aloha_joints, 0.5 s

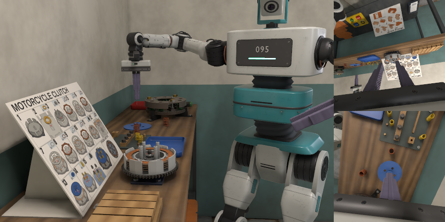R joints 71 120 -67 114 -79 92 -43, 220 -561 975, 0 -1 -100, 63 -78 0, 0. L joints 4 47 16 121 101 -82 -41, 415 216 997, 33 -80 -50, 92 38 0, 40. Torso joints 342. Base. Camera 1229 463 1196, -75 -63 -20, -64 77 -2
[0.072, 0.815, 0.283, 2.109, 1.757, -1.434, -0.710, 0.31, 1.244, 2.088, -1.173, 1.985, -1.386, 1.607, -0.744, 0.00, 0.342, 0.000, 0.000, 0.000]

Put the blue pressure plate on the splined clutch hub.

[0.072, 0.815, 0.283, 2.109, 1.757, -1.435, -0.710, 0.31, 1.262, 2.119, -1.492, 1.940, -1.489, 1.340, -1.262, 0.42, 0.343, 0.000, 0.000, 0.000]
